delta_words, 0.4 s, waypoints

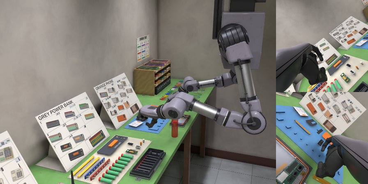R 231 720 1889, 0 100 0, -97 0 24, 21, tips 15 22 108, 23 71 110, 5 44 74, -11 40 66, -27 38 59. L 15 555 1285, -39 87 31, 68 50 -54, 10, tips 16 -29 108, 22 -64 110, 5 -43 74, -11 -40 66, -27 -37 59. Base. Camera 758, -1 30 96, 100 2 0

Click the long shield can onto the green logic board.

R left 47 down 7 away 59 ccw 14 open 1t500500500i500500500m500500500r500500499l500500499 L right 0 open 1t500501500i500500500m500500500r500500500l500499500 B500500500
